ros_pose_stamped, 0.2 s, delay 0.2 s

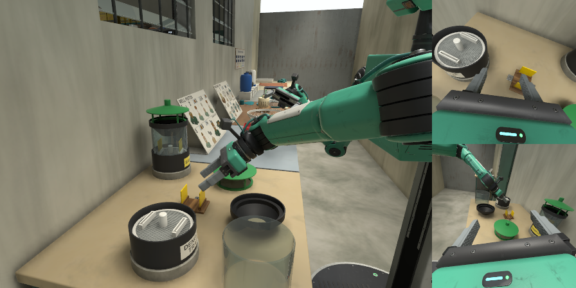R 438 -223 1112, 42 91 -7, 84 -36 40, 110. L 677 248 977, 77 10 -63, 13 -99 -1, 70. Base. Camera 567 873 1290, 12 -94 -32, -99 -12 -1
right_pose: {position: {x: 0.4382, y: -0.2233, z: 1.1117}, orientation: {x: -0.522, y: -0.513, z: -0.637, w: 0.242}}
right_gripper: {position: 0.1100}
left_pose: {position: {x: 0.6770, y: 0.2482, z: 0.9766}, orientation: {x: -0.901, y: -0.055, z: -0.430, w: 0.031}}
left_gripper: {position: 0.0699}
base: {forward: 0.0000, left: 0.0000, turn_left: 0.000}

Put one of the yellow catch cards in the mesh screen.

right_pose: {position: {x: 0.4384, y: -0.2235, z: 1.1116}, orientation: {x: -0.521, y: -0.513, z: -0.638, w: 0.241}}
left_pose: {position: {x: 0.6667, y: 0.1866, z: 0.9383}, orientation: {x: -0.906, y: 0.049, z: -0.420, w: -0.023}}
base: {forward: -0.0003, left: -0.0002, turn_left: -0.001}
